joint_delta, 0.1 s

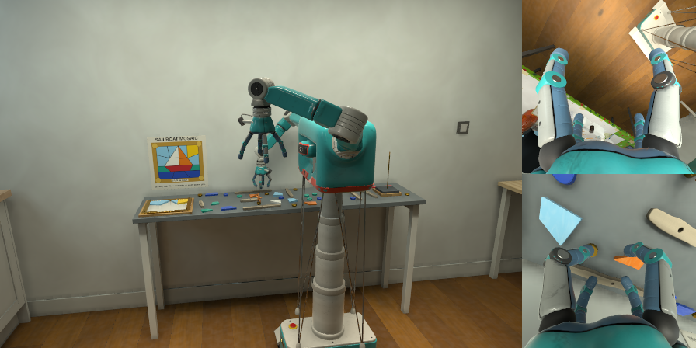R joints 12 98 -57 100 91 -44 25, 251 -597 71, -2 -1 -100, 95 -30 -1, 58, tips 0 -36 123, 36 0 123, 0 36 124, -35 0 123. L joints 92 92 -62 99 -68 110 -57, 387 428 485, 0 0 -100, 0 -100 0, 126, tips 0 73 123, 73 0 123, 0 -73 123, -73 0 123. Torso joints 552. Base. Camera 553 1597 738, -13 -96 -26, -99 14 -2

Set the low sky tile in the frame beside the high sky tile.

R502498500498500497500501t500500500i500500500m500500500r500500500 L500498499497499500499500 B454500501
